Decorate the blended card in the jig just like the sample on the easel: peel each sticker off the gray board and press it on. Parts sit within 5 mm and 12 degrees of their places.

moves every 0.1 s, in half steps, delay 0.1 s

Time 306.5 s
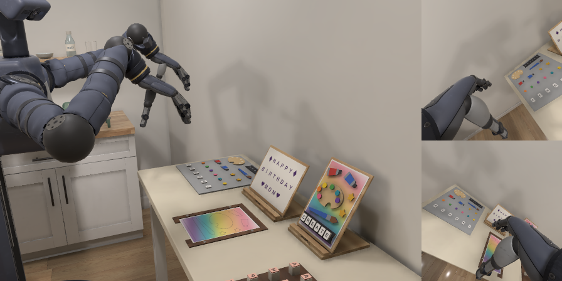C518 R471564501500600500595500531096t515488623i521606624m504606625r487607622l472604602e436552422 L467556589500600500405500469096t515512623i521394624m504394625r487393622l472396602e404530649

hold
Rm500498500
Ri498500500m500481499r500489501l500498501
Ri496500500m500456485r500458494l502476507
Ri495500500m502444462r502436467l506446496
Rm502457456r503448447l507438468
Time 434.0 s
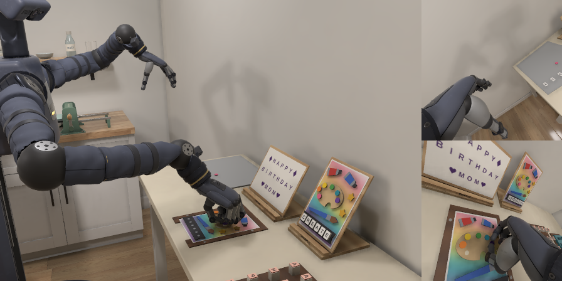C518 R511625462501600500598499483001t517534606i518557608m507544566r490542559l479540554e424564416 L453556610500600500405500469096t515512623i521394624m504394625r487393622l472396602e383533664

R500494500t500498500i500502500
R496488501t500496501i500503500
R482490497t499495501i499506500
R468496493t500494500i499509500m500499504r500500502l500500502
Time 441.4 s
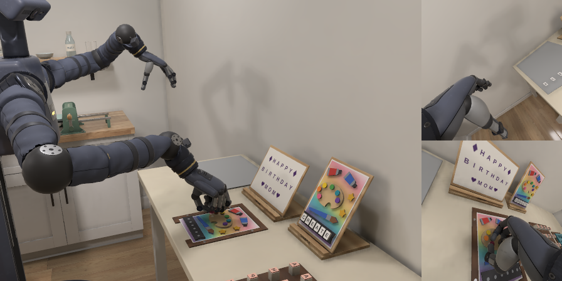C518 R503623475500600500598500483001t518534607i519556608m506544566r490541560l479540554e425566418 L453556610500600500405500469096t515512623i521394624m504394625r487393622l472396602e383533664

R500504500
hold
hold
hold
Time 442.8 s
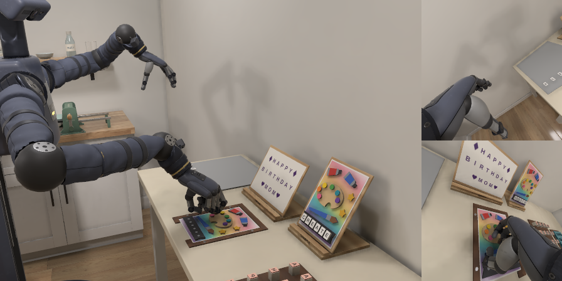C518 R498623474500600500598500483012t517527607i518566608m506543570r490541561l478539556e423564415 L453556610500600500405500469096t515512623i521394624m504394625r487393622l472396602e383533664

Rm500500502
R500502500r500500502l501500501
R500502500r500500502
R500504500
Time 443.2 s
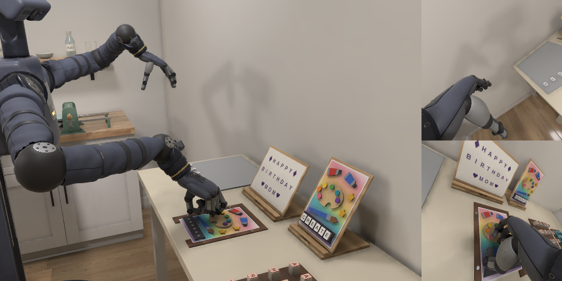C518 R498624474500600500598500483013t517527606i518567608m506543574r490541563l478539559e423564415 L453556610500600500405500469096t515512623i521394624m504394625r487393622l472396602e383533664

R500506500r500500502l500500501
Rr500499501
Ri499501501
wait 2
R500496500t500502500i500500501
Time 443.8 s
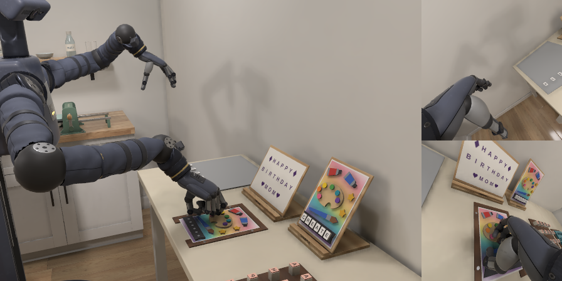C518 R498625474500600500598500482013t517527606i517566607m506543574r490540566l479539560e423565415 L453556610500600500405500469096t515512623i521394624m504394625r487393622l472396602e383533664

R499486503t500504499i500497500m500500499r500500499l500501498
R500480513500496500500t500507498i501494498m500500497r500500497l501500497
R497478528500492500500t500506498l501500497
R494482552500488500500t500498501i500501501m500500502r500500502l500500501
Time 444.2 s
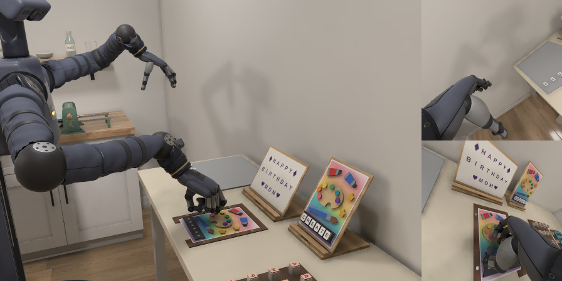C518 R498622475500600500599500483008t518530606i518564607m506543573r490540565l479539558e423564416 L453556610500600500405500469096t515512623i521394624m504394625r487393622l472396602e383533664

R495484573500484500500t500497502m500500502r500500502l500500502
R492490591500480500500m500500502
R491492602500478500500t500499500m500500501r499500501l500500501e541536550
R488496605500476500500e544534557
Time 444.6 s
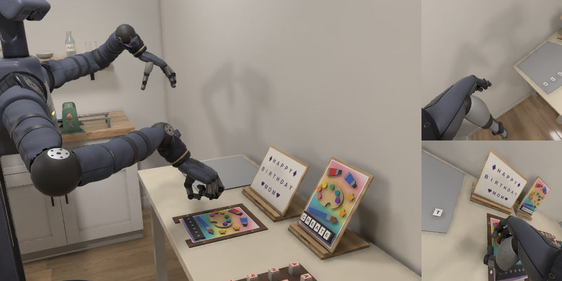C518 R497619489500600500600500495009t517530607i518565608m506543573r491540565l479539559e429570422 L453556610500600500405500469096t515512623i521394624m504394625r487393622l472396602e383533664

R491496606500476500500r500500501e543534562
R491500606500476500500
R491502606500476500500
R491506606500476500500
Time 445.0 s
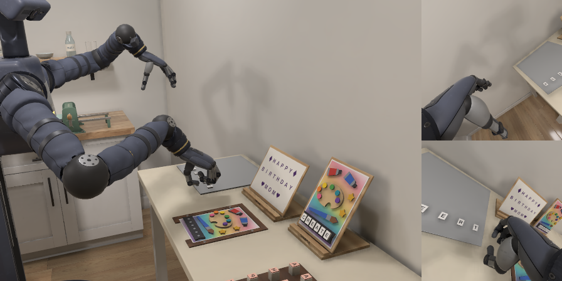C518 R495618512500600500599500512009t518530606i518565608m506543574r490540566l479539560e438578435 L453556610500600500405500469096t515512623i521394624m504394625r487393622l472396602e383533664

R489508602500476500500
R490510592500480500500
R493512576502482499500
R495516554502486499500
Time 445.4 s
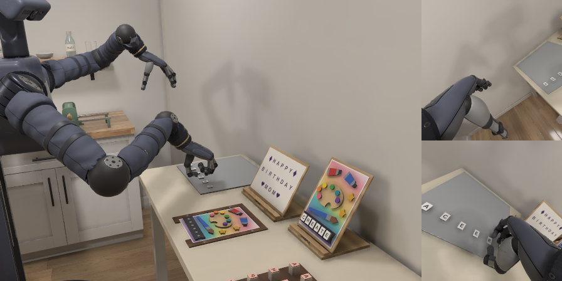C518 R493620534500600499596500529009t518530606i518565608m506543574r490540566l479539560e445584450 L453556610500600500405500469096t515512623i521394624m504394625r487393622l472396602e383533664

R496518533500492500500e507504521
R498520513
R499520504
R500514500502500499500
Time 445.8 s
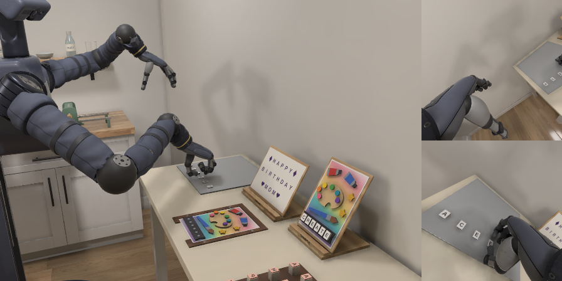C518 R493624542500600499593500536009t518530606i518565608m506543574r490540566l479539560e447585456 L453556610500600500405500469096t515512623i521394624m504394625r487393622l472396602e383533664

hold
hold
hold
hold
R499500496t500505500i500495500
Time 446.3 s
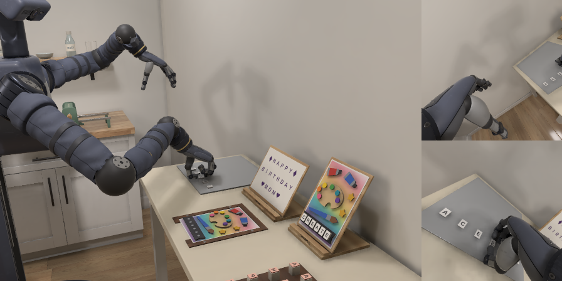C518 R493625542500600500593500536009t518530606i518565608m506543574r490540566l479539560e446586456 L453556610500600500405500469096t515512623i521394624m504394625r487393622l472396602e383533664

R500500494498498501500
Ri501495500
Rt500500501i500499499
Rt500500499i501497498m500500499r500500499
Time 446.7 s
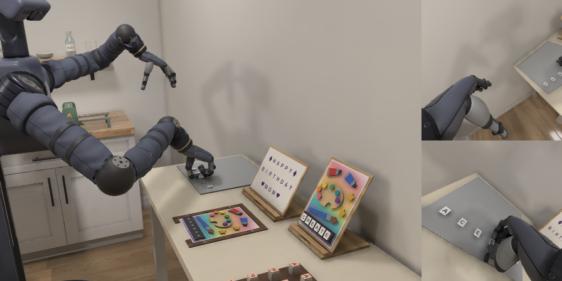C518 R493625541500600499593500536005t518533607i518562608m506543574r490540566l479539560e446586455 L453556610500600500405500469096t515512623i521394624m504394625r487393622l472396602e383533664

R500500500t500502498i501495497m500500497r500500497l500500498
R500492500t500504497i501494497l501500497
R499482498m500500497r500500497
R500478487t501506497i501494498m500500497r500500497l501501497
R501478472m500500497r500500497
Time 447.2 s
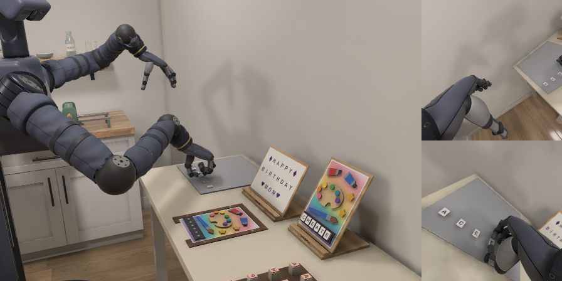C518 R493623541500600499593500536005t518532606i518561607m507543571r490540563l479539557e446585455 L453556610500600500405500469096t515512623i521394624m504394625r487393622l472396602e383533664

R502480449m500500497r500500497l500500498
R502484428m500500497r500500497l500500498
R502488409
R502490398500502500500m500500497r500501497l500501498
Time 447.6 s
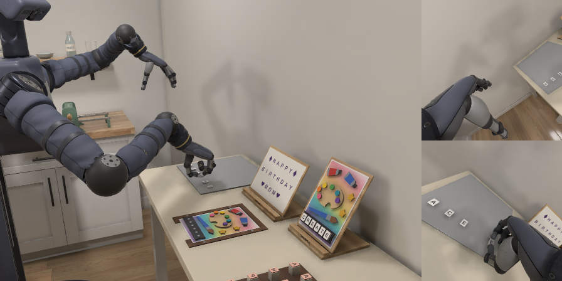C518 R493619529500600500593500536005t518532606i519561608m507543567r491540559l479540554e444582446 L453556610500600500405500469096t515512623i521394624m504394625r487393622l472396602e383533664

R503492394
R503494394e453446414
R503496394t500506497m500501498r499501499l500501498
R503496394
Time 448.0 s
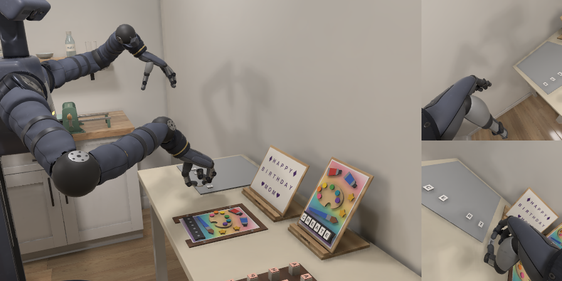C518 R493618506500600500593500536005t518532606i519561608m507543565r491541557l479541552e434573428 L453556610500600500405500469096t515512623i521394624m504394625r487393622l472396602e383533664

R503500394501502502500
R503500394m500501499r500502499
R503502394
R503502394
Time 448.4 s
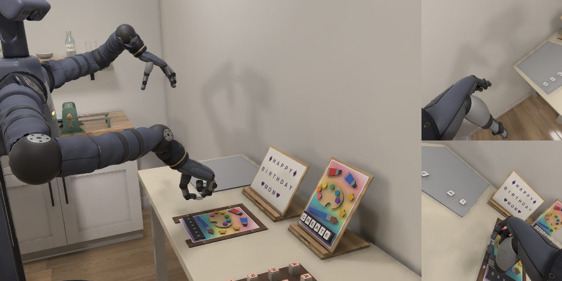C518 R494618483500600500594500535005t518532606i519561608m507545563r490542556l478542551e422560414 L453556610500600500405500469096t515512623i521394624m504394625r487393622l472396602e383534664

R503506394
R504508396
R503510406500502500500
R502512422
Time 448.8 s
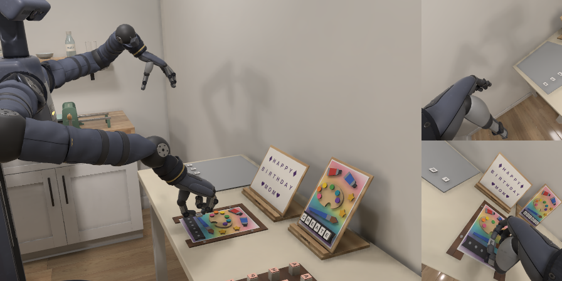C518 R494619461500600500594500535005t518532606i519561608m507545562r490543556l478542551e412546407 L453556610500600500405500469096t515512623i521394624m504394625r487393622l472396602e383533664

R501514445
R501514466
R499518485
R499518496
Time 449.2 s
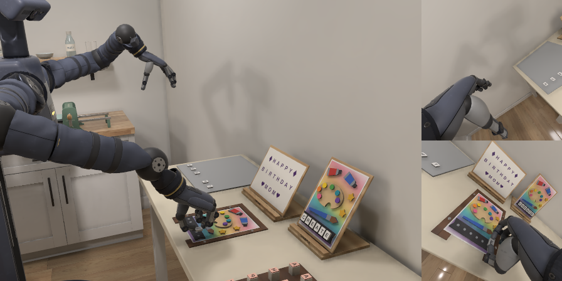C518 R494622450500600500594500534005t518532606i519561608m507545562r490543556l478542551e409540406 L453556610500600500405500469096t515512623i521394624m504394625r487393622l472396602e383533664

R501514502
R501508502
hold
hold
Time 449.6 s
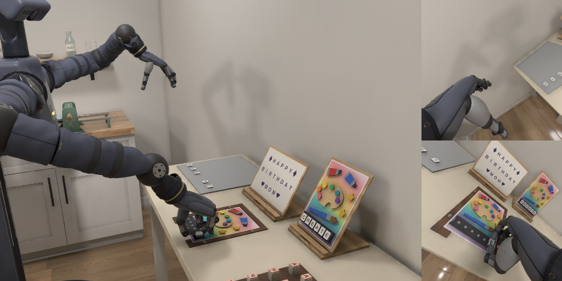C518 R494625450500600500594500534005t518532606i519561608m507545562r490543556l478542551e409542406 L453556610500600500405500469096t515512623i521394624m504394625r487393622l472396602e383533664

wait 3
R500502500t500503499i500497499
Rt500499500i500499500
R500496500t500498500i500502500
R497490497t500497501i500503500
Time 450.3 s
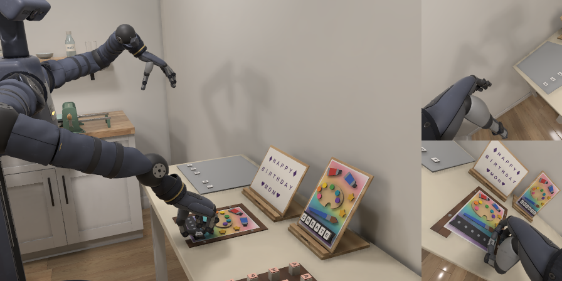C518 R494625451500600500594500534006t518532607i518561608m507545562r490543556l478542551e409542406 L453556610500600500405500469096t515512623i521394624m504394625r487393622l472396602e383533664

R486488490t500495501i500507500m500499502r500499501l500499501
R476494485t500496500i499505500m500499506r500499502
R479502488m500498507r500498506l500499504
R492508496m500499507r500499504l500499504
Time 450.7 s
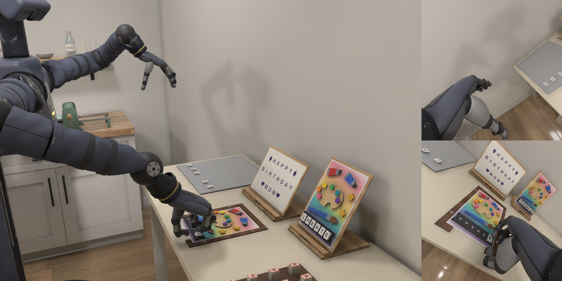C518 R491623448500600500594500534013t518527607i518567608m507544566r490542557l478541552e407538405 L453556610500600500405500469096t515512623i521394624m504394625r487393622l472396602e383533664

R500508500m500500506l501499506
Rr500498503
R500502500r500498503l501499504
Rm500500501r500499503l500500502
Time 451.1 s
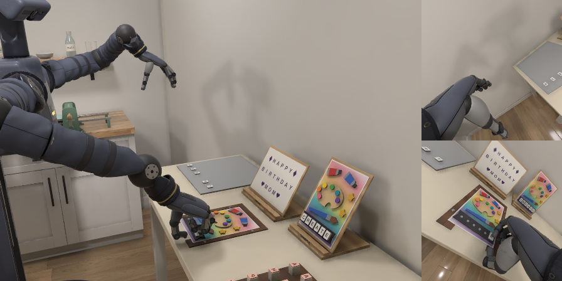C518 R491624448500600500594500534013t518526607i518567608m507543573r490540562l479539558e407538405 L453556610500600500405500469096t515512623i521394624m504394625r487393622l472396602e383533664

R500506500r500500502
R500508500l500500501
Rr500501502
Ri499502501
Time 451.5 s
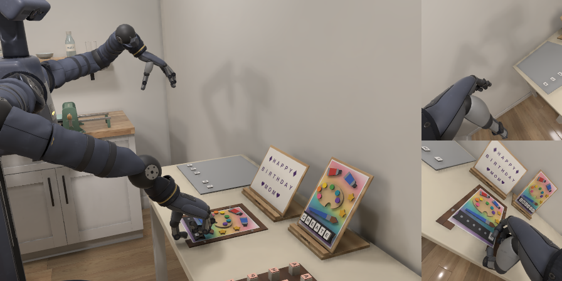C518 R491625448500600500594500534013t518526607i518566607m507543574r490540565l479539560e407538405 L453556610500600500405500469096t515512623i521394624m504394625r487393622l472396602e383533664

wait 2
R497496499t500502499i500500501
R498486501t500504499i500497500m500500499r500500498l500500498
R502480512t500507498i501494498m500500497r500500497l501500497
R505478528t500506498i501494498
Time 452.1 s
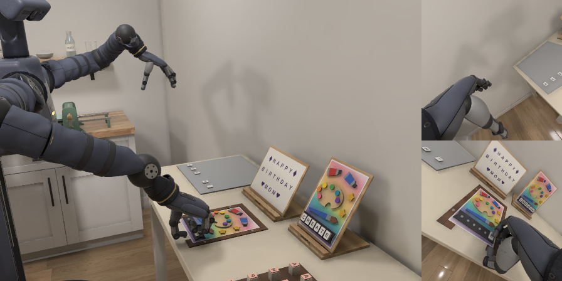C518 R491624448500600500594500534012t518528606i517566607m507543574r490540566l479539560e407537405 L453556610500600500405500469096t515512623i521394624m504394625r487393622l472396602e383534664

R505482549t500498501i500501501m500500502r500500502l500500501
R507486567t500497502m500500502r500500502l500500502
R511490585
R512492595499498498500m500500501
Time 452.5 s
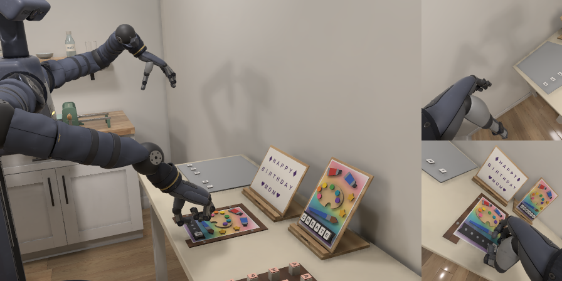C518 R492620458500600500594500534008t518530606i518564607m507543573r490540565l479539559e409541406 L453556610500600500405500469096t515512623i521394624m504394625r487393622l472396602e383533664

R511494599
R511496599
R511498599e556566543
R511500599
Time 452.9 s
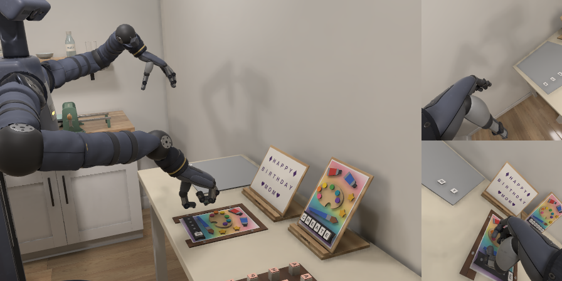C518 R495618478500600500594500535009t518529607i518565608m507543574r490540566l479539559e418556411 L453556610500600500405500469096t515512623i521394624m504394625r487393622l472396602e383533664

R511500599
R511504599500498500500
R511506599
R510510596
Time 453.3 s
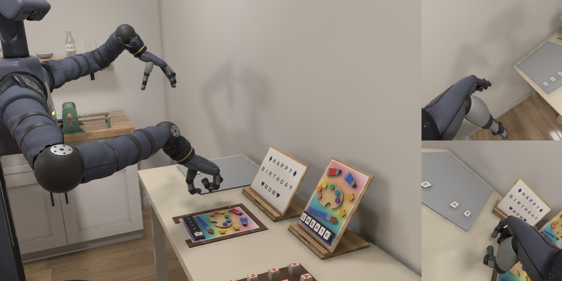C518 R498619499500600500594500535009t518529607i518565608m507543574r490540566l479539559e431569423 L453556610500600500405500469096t515512623i521394624m504394625r487393622l472396602e383533664

R509510585
R508512571
R506514551
R504516530
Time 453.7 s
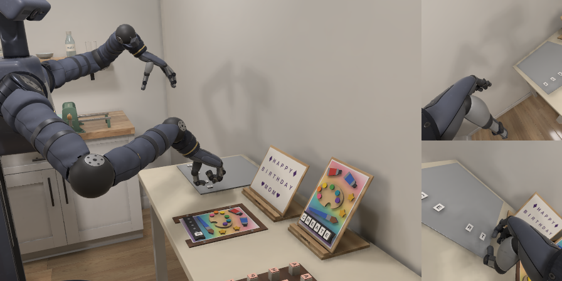C518 R500621518500600500593500536009t518529607i518565608m507543574r490540566l479539559e440578437 L453556610500600500405500469096t515512623i521394624m504394625r487393622l472396602e383533664

R501520515
R499522503
hold
R499504498
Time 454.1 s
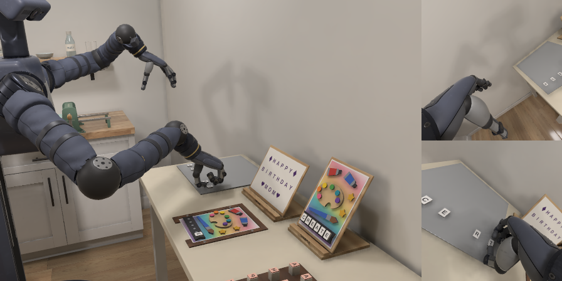C518 R500625522500600500593500536009t518529607i518565608m507543574r490540566l479539559e441581441 L453556610500600500405500469096t515512623i521394624m504394625r487393622l472396602e383533664

hold
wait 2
R501500502t500505499i500495500
R501500502501498502500
hold
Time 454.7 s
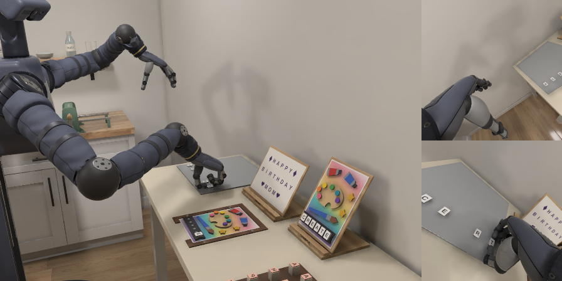C518 R501626522500600500593500536007t518531607i518563608m507543574r490540566l479539559e441581441 L453556610500600500405500469096t515512623i521394624m504394625r487393622l472396602e383533664

Rt500498500i500499500
Rt500500499i500498499m500500499
Rt501502498i501496498m500500497r500500498l500501498
R498492501r500500497l500500497
R497482499t500504498i501496498m500500497
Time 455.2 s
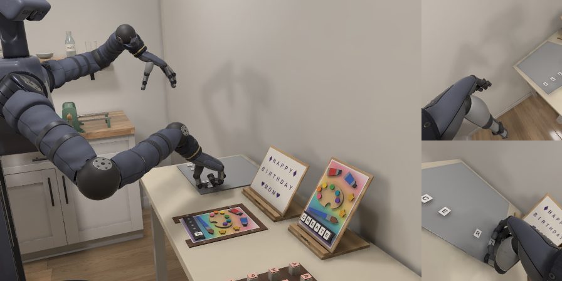C518 R501625522499600500593501536005t518532606i518561608m507543572r490540565l479539558e441581441 L453556610500600500405500469096t515512623i521394624m504394625r487393622l472396602e383533664

R498476488t500505498i501495498m500500497r500500497l501500498
R498476473i501494498m500500497r500500497l501501498e494478475
R496480451t500506497i501493497m500500497l501501498e483470455
R493482428502502499500m500500497r500500497l500500498
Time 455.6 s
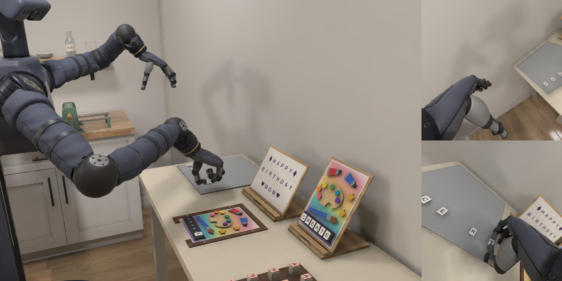C518 R500621518500600500593500537005t518532606i518561608m507543569r491540561l479540555e440579438 L453556610500600500405500469096t515512623i521394624m504394625r487393622l472396602e383533664

R489486409m500500497l500500498
R488490399500502500500
R489494396m500501497r499501498l500501498
R489496396
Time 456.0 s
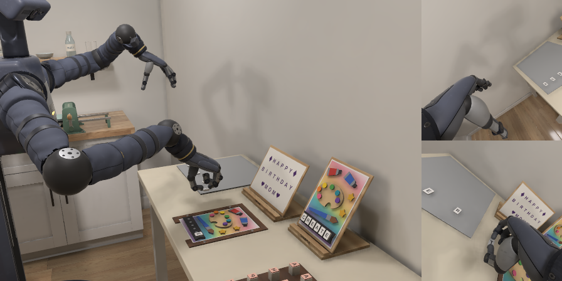C518 R498618499500600500594500535005t518532606i518561608m507543565r491540559l479540553e432570424 L453556610500600500405500469096t515512623i521394624m504394625r487393622l472396602e383533664

R490498394
R489500394500502500500m500501499r500501499l500501499
R489504394
R489506396
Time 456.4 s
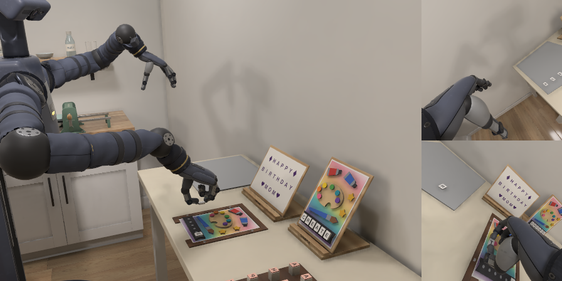C518 R495618476500600500594499534005t518532606i518561608m507545563r490541557l478541552e419556411 L453556610500600500405500469096t515512623i521394624m504394625r487393622l472396602e383533664

R491510408r500501499
R492514423500502500500
R495516447
R496518468
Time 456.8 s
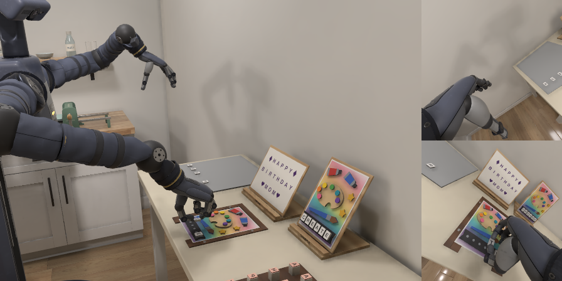C518 R493620458501600500594499533006t518532606i518561608m507545563r490542556l478542551e410543406 L453556610500600500405500469096t515512623i521394624m504394625r487393622l472396602e383533664

R498518486
R498518494
R500514500
R500508500
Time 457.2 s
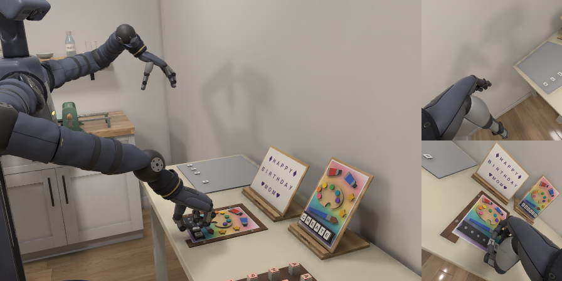C518 R492624455500600501594499534006t518532606i518561608m507545563r490542556l478542551e409541406 L453556610500600500405500469096t515512623i521394624m504394625r487393622l472396602e383533664

hold
hold
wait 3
R500502500t500503499i501496499
Rt499500500i500499500
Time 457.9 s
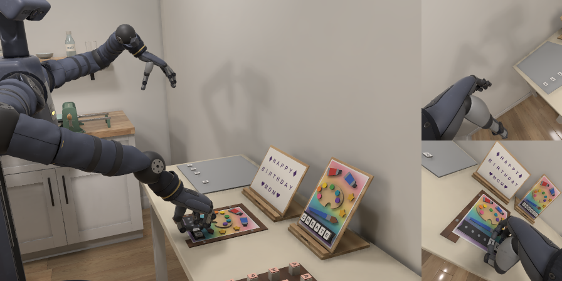C518 R493625455500600500594499533006t518532606i518561608m507545563r490542556l478542551e410542406 L453556610500600500405500469096t515512623i521394624m504394625r487393622l472396602e383533664

R500496500t500498500i500502500
R497492499t500496501i499503500
R487490492t500495500i499506500m500500501r500500501
R476494485i499505500m500499505r500498503l500498504
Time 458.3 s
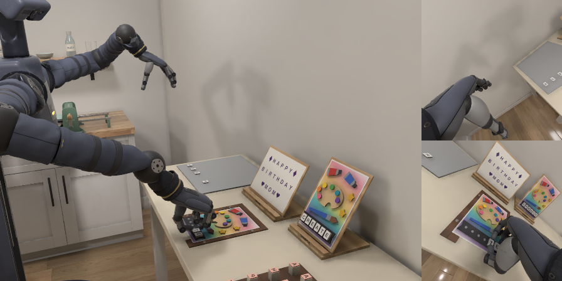C518 R492624455500600500594500533008t518530607i518562608m507545563r490542556l478542551e409541406 L453556610500600500405500469096t515512623i521394624m504394625r487393622l472396602e383533664

R479502488m500498507r500498506l500499503
R492506494m500498508r500499504l501498506
R500508500m500500506r500500503
Rt499500500r500500502l501499504
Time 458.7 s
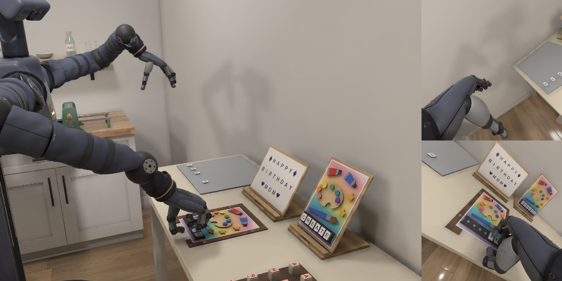C518 R489624453501600500594499534013t518527606i517567608m507543570r490540561l478540555e407537405 L453556610500600500405500469096t515512623i521394624m504394625r487393622l472396602e383533664

R498502501m500501502r500500502l500500502
R498504501i500501500r500500502l500500502
R500506500r500500502
R500508500r500500502
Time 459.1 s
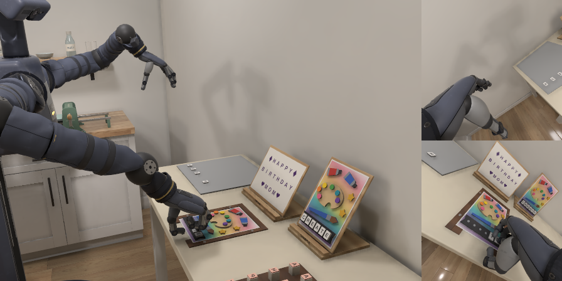C518 R489624453501600500594499533013t517527606i517567607m507544573r490540563l479539559e407538405 L453556610500600500405500469096t515512623i521394624m504394625r487393622l472396602e383533664

Rr500500502
R498506501499500503500
Ri499501502
hold
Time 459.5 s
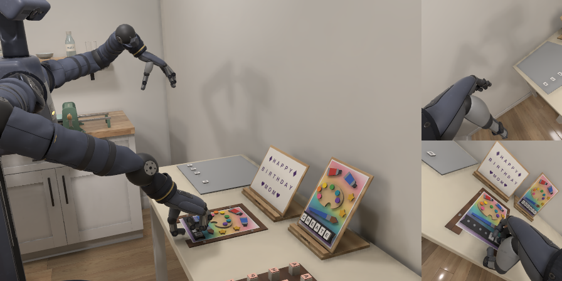C518 R489625453501600500594499533013t517527606i517567606m507544574r490540566l479539560e408538405 L453556610500600500405500469096t515512623i521394624m504394625r487393622l472396602e383533664

R498504501t501502500i500499502
R498496501t500503499i500499500
R499488503t501505498i501497499m500500498r500500497l500500498
R499482515t501507498i501495498m500500497l501500497
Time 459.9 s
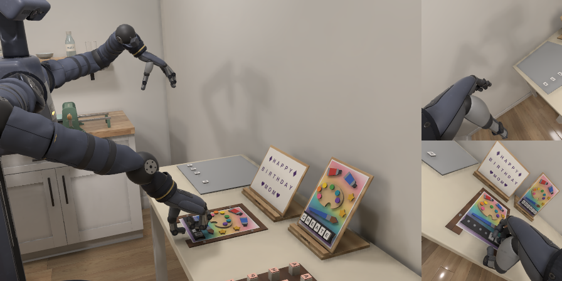C518 R489624453500600500594500533011t517529606i517566607m507544574r490540566l479539560e407538405 L453556610500600500405500469096t515512623i521394624m504394625r487393622l472396602e383533664

R498480532m500500497r500500497
R497484554t499496501i499502501m499500502r500500502l500500502
R495488575t499495502i499503502r500500502l500500502
R493490595m500500502
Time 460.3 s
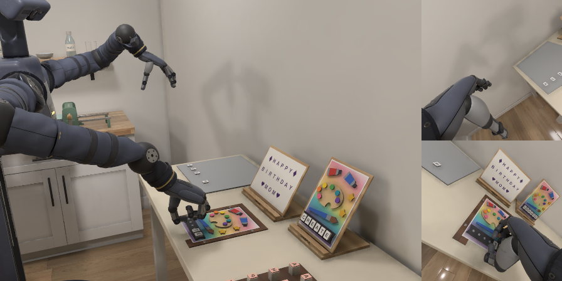C518 R488621461500600500594500533007t518532605i518563606m506544572r490540564l479539558e408539406 L453556610500600500405500469096t515512623i521394624m504394625r487393622l472396602e383533664

R492492606m500500501r500500501l500500501
R492494610500498500500m500500501
R492496610e555576539
R492496610
